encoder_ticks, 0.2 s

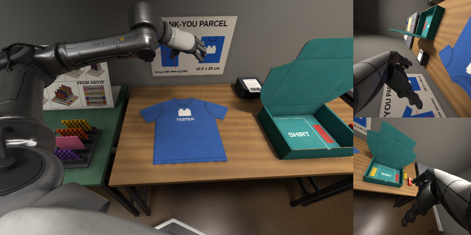R joints 26 147 -50 111 -23 35 149, 429 -520 1175, 0 0 -100, 100 0 0, 104, tips 9 -10 133, 25 112 135, 7 113 135, -11 113 131. L joints 60 70 -48 123 61 -50 -13, 683 210 1079, 64 11 -76, -27 96 -8, 104, tips 9 10 133, 25 -112 135, 6 -113 135, -11 -113 131. Torso joints 674. Base. Head 22 48. Camera 127 29 1370, 62 25 -75, 37 -93 0
2349,3719,1481,3316,1787,2444,3745,104,9,-10,133,25,112,135,7,113,135,-11,113,131,2726,2848,1506,3449,2742,1477,1898,104,9,10,133,25,-112,135,6,-113,135,-11,-113,131,674,0,0,2048,2298,2594

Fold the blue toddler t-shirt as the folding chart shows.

2350,3720,1482,3314,1788,2446,3745,104,9,-10,133,25,112,135,7,113,135,-11,113,131,2711,2860,1548,3426,2899,1398,1936,104,9,10,133,25,-112,135,7,-113,135,-11,-113,131,671,0,0,2048,2298,2594
